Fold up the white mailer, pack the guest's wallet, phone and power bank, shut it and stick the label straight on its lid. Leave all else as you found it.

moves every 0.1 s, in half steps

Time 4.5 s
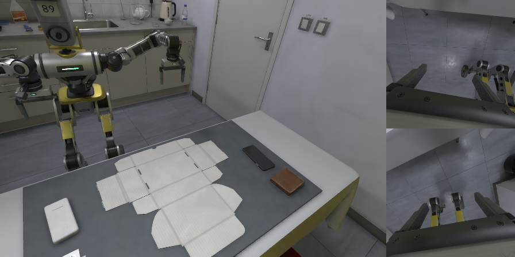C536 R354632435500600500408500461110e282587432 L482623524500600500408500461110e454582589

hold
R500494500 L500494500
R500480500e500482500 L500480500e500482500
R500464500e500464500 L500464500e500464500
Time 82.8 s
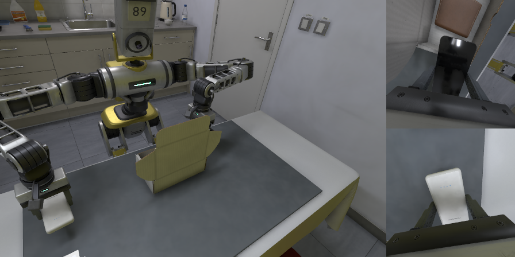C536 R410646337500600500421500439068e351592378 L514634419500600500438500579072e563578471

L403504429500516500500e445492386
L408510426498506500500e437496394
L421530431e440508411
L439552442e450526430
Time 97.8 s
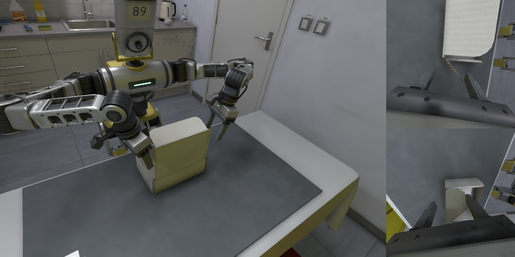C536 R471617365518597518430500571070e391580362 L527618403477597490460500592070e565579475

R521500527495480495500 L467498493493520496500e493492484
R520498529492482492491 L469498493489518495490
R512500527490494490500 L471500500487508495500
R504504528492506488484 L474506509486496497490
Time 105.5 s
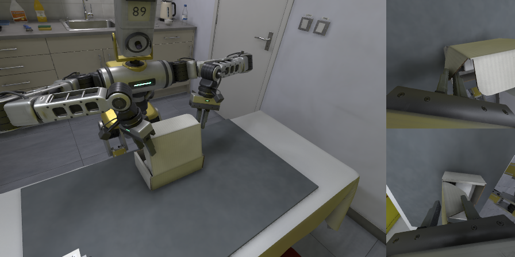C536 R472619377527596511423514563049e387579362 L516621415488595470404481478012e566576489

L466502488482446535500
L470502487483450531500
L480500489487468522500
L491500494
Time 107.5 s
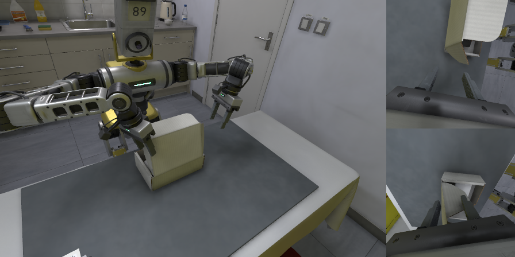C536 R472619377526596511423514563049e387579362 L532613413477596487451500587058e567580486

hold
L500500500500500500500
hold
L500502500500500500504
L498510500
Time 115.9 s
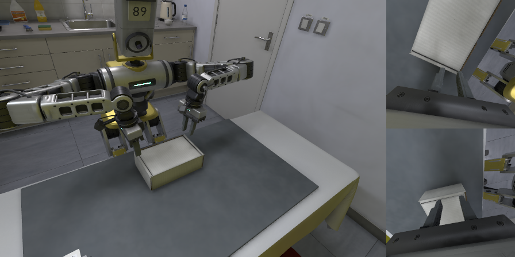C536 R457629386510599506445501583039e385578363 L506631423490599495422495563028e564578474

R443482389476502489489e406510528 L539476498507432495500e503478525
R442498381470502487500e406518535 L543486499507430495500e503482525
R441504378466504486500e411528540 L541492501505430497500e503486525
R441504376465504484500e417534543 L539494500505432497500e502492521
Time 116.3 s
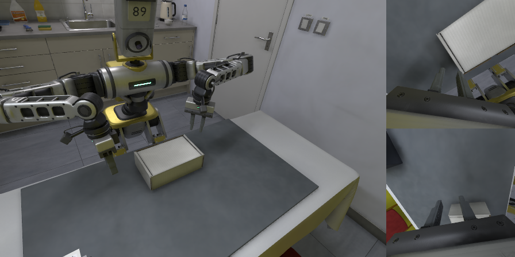C536 R445628360520597484448525582035e364583370 L515628422494600496401495515028e565575480

R441504376463504484500e422532548 L535496500507432497500
R441504376461504483500 L531498499507430497500
R443502379461504483500 L527498500505430495500
R444502381463504484500 L522498501505434495500
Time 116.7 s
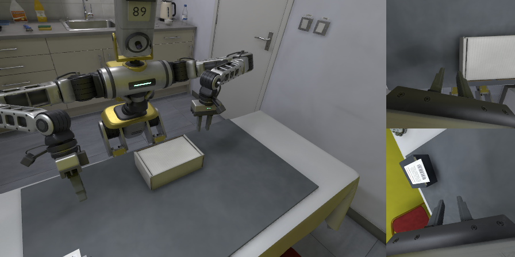C536 R432629333531585457455553572030e349590381 L522628422499600498407498464028e565573482

R450500393467504484500 L516498501505450497500
R458500413470504487500 L510498500502466498500
R472498443477502491500 L504500499500482498500
R486498468485502495500 L502500500
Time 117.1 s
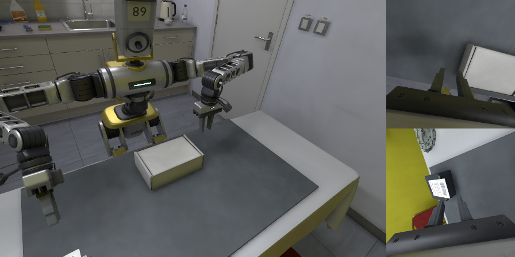C536 R424628317537572442462569561030e343593387 L524627422500600500417500444028e565573482

R495500485
hold
hold
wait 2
R503504497498498498500
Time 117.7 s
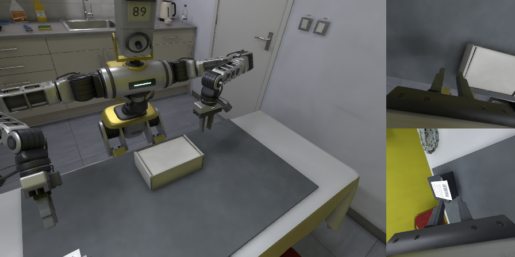C536 R424629316537571440462570560030e342593388 L524627423501600500417500444028e565573482

R506510491495496495500
R511524480491496494500
R517536471489496494500
R525546462489494494500
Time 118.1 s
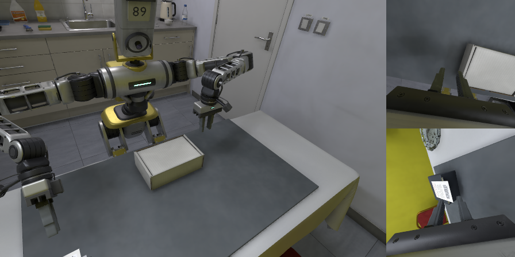C536 R426633312542566437464575555030e343594387 L524627423501600500417500444028e565573482

R526548455491496494500
R529542451495498497500
R529528453
R522514464
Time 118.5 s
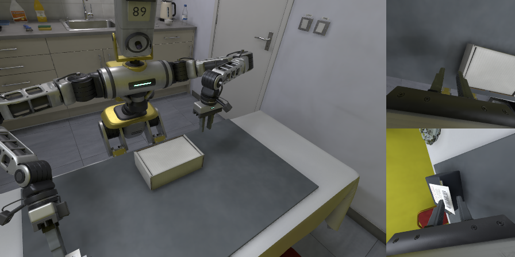C536 R432642302545562435465579551030e351595379 L524627422501600500417500444028e565573482

R515502477e521494480
R509492488e508492492
R503486497500500500491e500496498
R500486498e498498502
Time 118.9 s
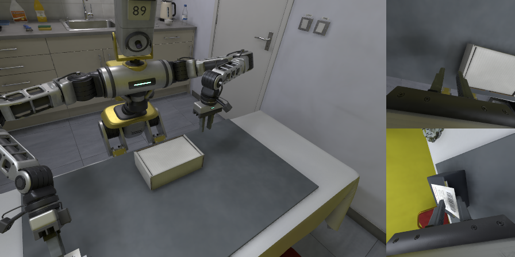C536 R435641298545562435465578551021e353594377 L524627423501600500417500444028e565572482

R500488500e497498503
Re499498504
hold
hold
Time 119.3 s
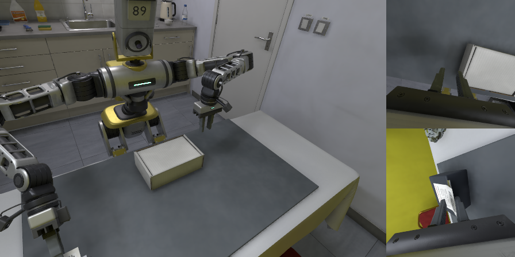C536 R435640298545562435465578551021e353593377 L524627423501600500417500444028e565572482

R500500498500500500479
hold
R500500500
hold
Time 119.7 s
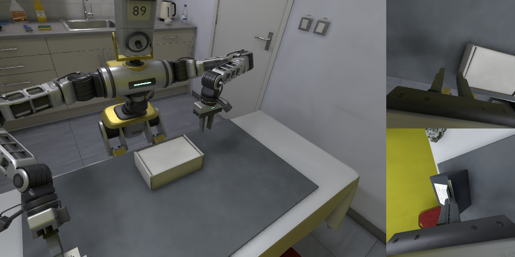C536 R435640298545562435465579551000e353593377 L524627423501600500417500444028e565572482

hold
R500496502
R500488502
R499468504
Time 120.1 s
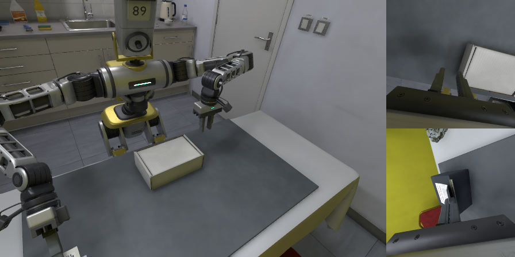C536 R435638298545562435465578551000e353593377 L524627422500600500417500444028e565572482

R496450507
R492438508
R491434514
R488436518
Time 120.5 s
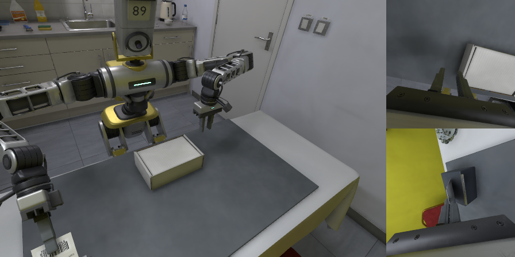C536 R433624301545562435465579551000e351591379 L524627423500600500417500444028e565572482

R488444518
R491462512
R494478507
R497490503
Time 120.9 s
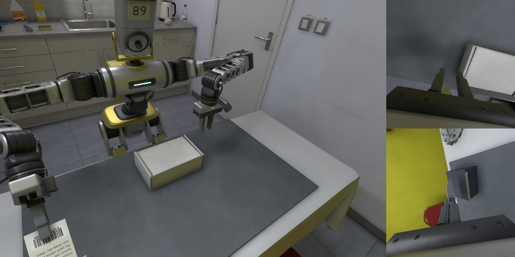C536 R431617303545562435465578551000e348591381 L524627423500600500417500444028e565572482

hold
hold
R508500512498490498500
R516500530500480498500
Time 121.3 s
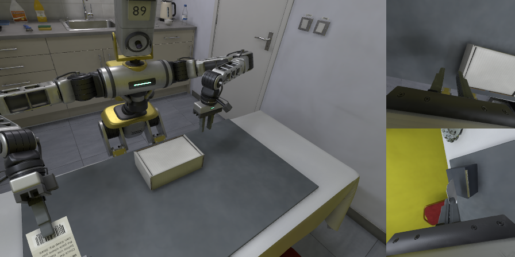C536 R432617305548561438463579549000e348591382 L524627422500600500417500444028e565572482

R527500561500466500500
R540500589500454500500
R547498611500444500500
R553498622500438500500
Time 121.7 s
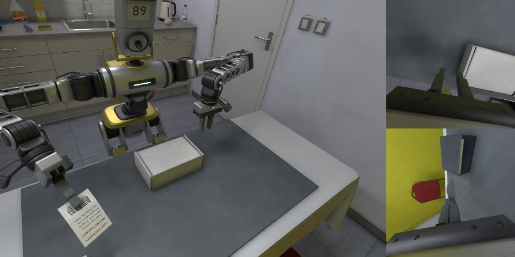C536 R441617326567561458448579532000e344592386 L524627423500600500417500444028e565572482

R552500626500436500500
R550500626502436500500
R551500624502434500500
R553500622500434500500
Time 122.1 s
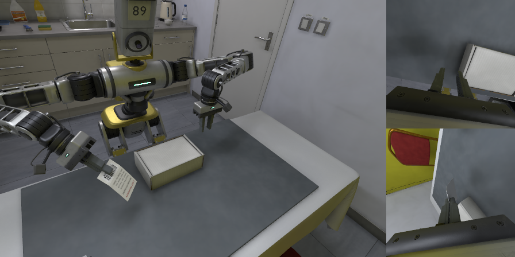C536 R452616353578562494438579504000e343592387 L524627423501600500417500444028e565572482

R557502621500434500500e532486466 Le500500502
R564502619502436500500
R572502612500440500500
R576506609500446500500
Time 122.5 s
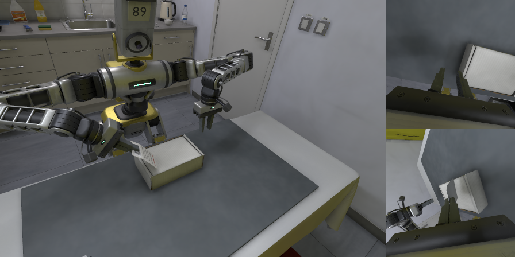C536 R466617378573562530443578476000e353589377 L524627422501600500417500444028e564572482

R582506600502458500500
R585508588502470498500e600478446
R581508571500484498500
R566508553
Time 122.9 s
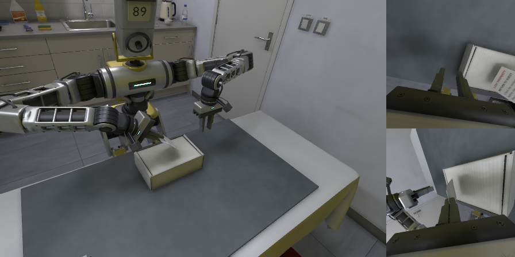C536 R484619396565562544449579466000e374584365 L524627423501600500417500444028e564572482

R539512529
R514520509
R497528495
R488534491
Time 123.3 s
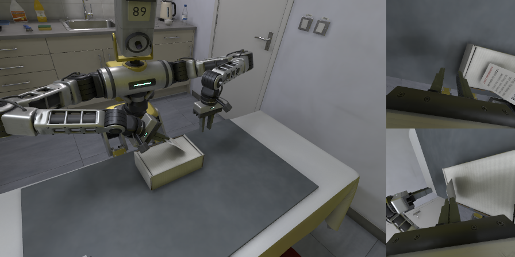C536 R486624398566561543449579466000e379585363 L524627423501600500417500444028e564572482

R486536489
R486536491
R486536491
R484536490
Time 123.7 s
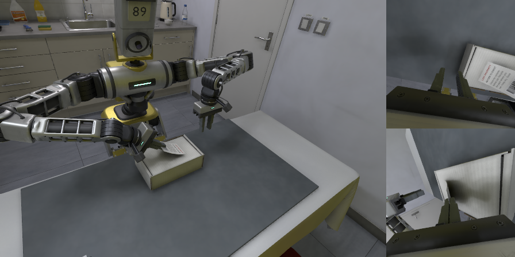C536 R483632396566561543449579466000e376589364 L524627423500600500417500444028e564572482

R488530491
R491520494e493502503
R497510497
hold
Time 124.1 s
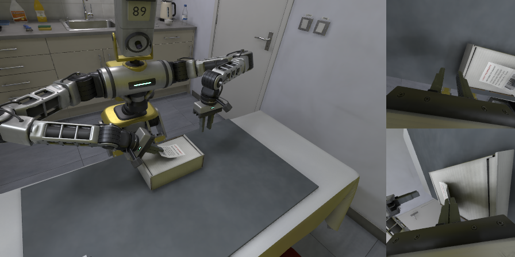C536 R482635395566561543449579466000e374591365 L524627423501600500417500444028e564572482

hold
hold
R500500500 L495502497
L486504491
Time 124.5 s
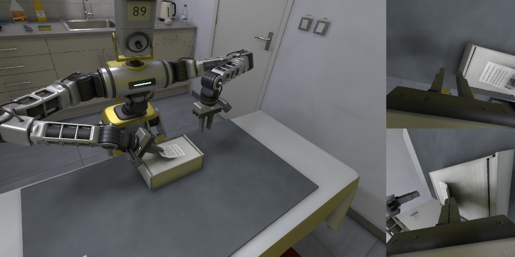C536 R482636395566561543449579466000e374591365 L523628422501600500417500444028e564572482

L469510481
L453514471
L439518460
L430522454e466490421
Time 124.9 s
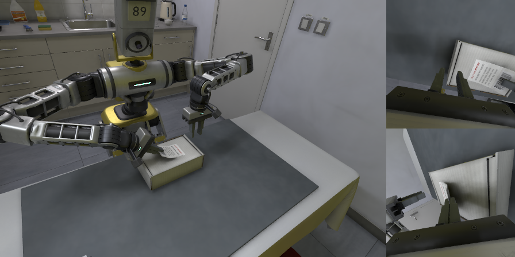C536 R482636395566561543449579466000e374591365 L512631415501600500417500444028e561571470

L430530456e462494422
L437538460500502502500e465506429
L457546472
L476546487
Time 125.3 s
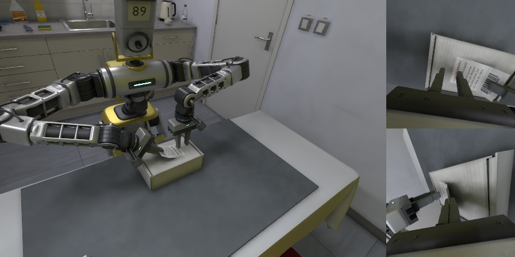C536 R482636395566561543449579466000e374590365 L500640408500600500417500445028e554572455

L491534496
R500500500500500500514 L498520498
L500510500
hold
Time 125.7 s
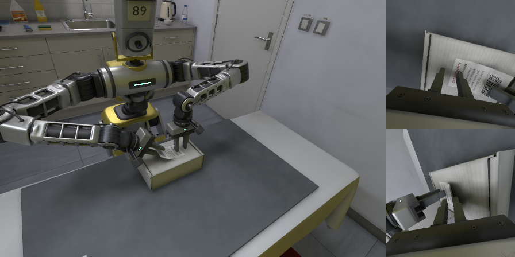C536 R482636395566561543449579466014e375590364 L499643407499600499417499445028e553574454

L502510500502500498500
R498500500
R495494497
R486486491
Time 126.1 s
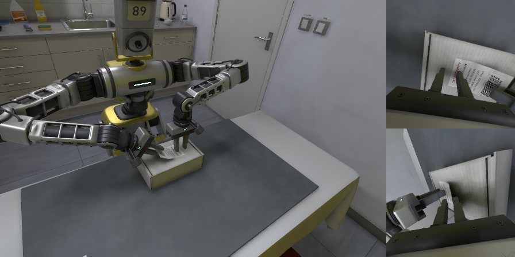C536 R481635395566561543449579466014e374591365 L499643407500600499417499445028e553574453

R470474479 L502508500
R453462471500500500540 L502506500
R442452467500500500540 L500494500
R434448465500500500540 L495478497
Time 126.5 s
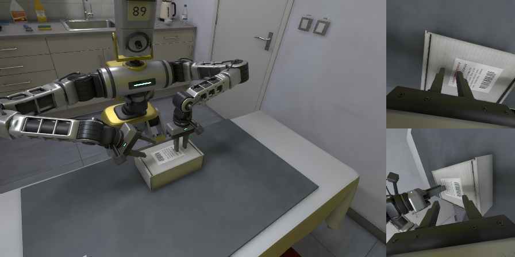C536 R470626388566561543449579466068e363590370 L499642407500600500417500445028e553574453

R434450465500500500540 L475464484
R439456470500498500536 L455464472
R456468478 L441482460
R472482486 L438502458e446494447
